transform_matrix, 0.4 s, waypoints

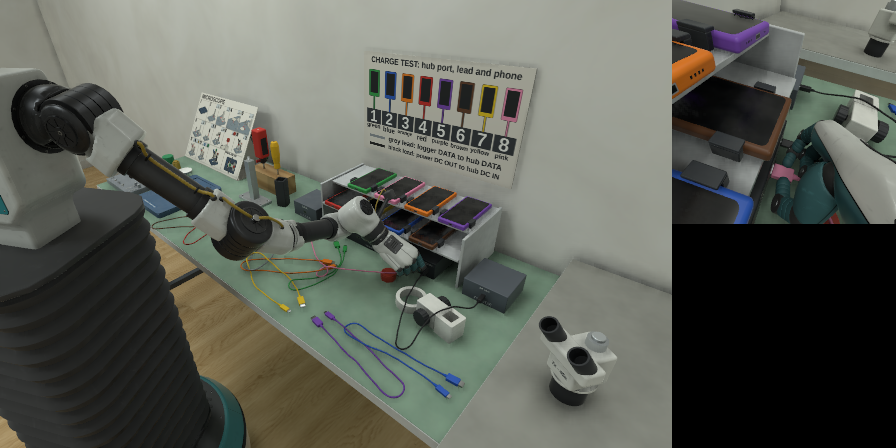R 341 -737 768, 38 -22 -90, -52 -86 -1, 4, tips 16 33 106, 18 60 108, 7 45 62, -10 44 56, -22 42 51. Base. Camera -531 -786 1442, 82 24 -52, 26 -97 -4
matrix: 0.770 -0.515 0.377 0.341 -0.467 -0.857 -0.219 -0.737 0.436 -0.007 -0.900 0.768; gripper: 0.004; thumb: 0.016 0.033 0.106; index: 0.018 0.060 0.108; middle: 0.007 0.045 0.062; ring: -0.010 0.044 0.056; little: -0.022 0.042 0.051
base: 0.000 0.000 0.000

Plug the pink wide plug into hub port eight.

matrix: 0.769 -0.513 0.381 0.343 -0.465 -0.858 -0.218 -0.738 0.439 -0.010 -0.899 0.768; gripper: 0.000; thumb: 0.018 0.043 0.102; index: 0.020 0.050 0.103; ring: -0.010 0.044 0.055; little: -0.021 0.042 0.051
